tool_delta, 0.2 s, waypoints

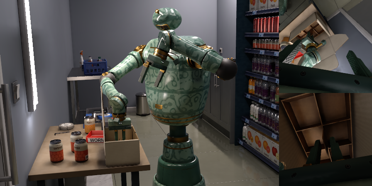R -116 544 1629, -1 100 0, -99 -1 -14, 22. L 36 224 1508, -42 91 -3, -59 -29 -76, 110. Base. Camera 1417, -1 18 98, 100 4 0

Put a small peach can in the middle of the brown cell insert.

R499485414500500500517 L500499500501500500500 B500500500
